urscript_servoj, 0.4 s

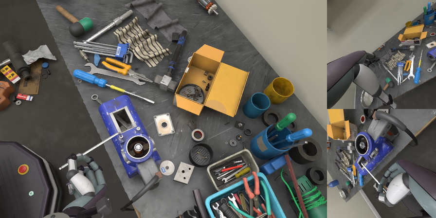R joints 32 13 22 102 29 56 52, 549 -198 140, 6 99 -14, 41 -15 -90, 0, tips 18 37 121, 17 53 123, 7 35 74, -9 33 65, -23 33 58. L joints -20 11 6 82 -36 63 29, 611 174 333, 0 0 -100, -100 0 0, 114, tips 15 24 137, 21 -109 141, 4 -109 140, -13 -110 136, -28 -111 118. Torso joints 278. Camera 622 -392 690, 26 33 -91, 87 -49 7
servoj([0.5580, 0.2203, 0.3914, 1.7812, 0.5066, 0.9788, 0.8997]) # right
rq_move(255) # right
set_thumb([0.018, 0.037, 0.121]) # right
set_index([0.017, 0.053, 0.123]) # right
set_middle([0.007, 0.035, 0.074]) # right
set_ring([-0.009, 0.033, 0.065]) # right
set_little([-0.023, 0.033, 0.058]) # right
servoj([-0.3574, 0.1948, 0.1044, 1.4229, -0.6321, 1.1028, 0.5058]) # left
rq_move(0) # left
set_thumb([0.015, 0.024, 0.137]) # left
set_index([0.021, -0.109, 0.141]) # left
set_middle([0.004, -0.109, 0.140]) # left
set_ring([-0.013, -0.110, 0.136]) # left
set_little([-0.028, -0.111, 0.118]) # left
set_torso([0.278])

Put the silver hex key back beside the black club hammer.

servoj([0.5844, 0.2481, 0.3946, 1.7547, 0.5573, 1.0252, 0.8617]) # right
set_thumb([0.017, 0.039, 0.121]) # right
set_index([0.018, 0.048, 0.120]) # right
set_middle([0.007, 0.036, 0.073]) # right
set_ring([-0.009, 0.033, 0.064]) # right
set_little([-0.023, 0.033, 0.057]) # right
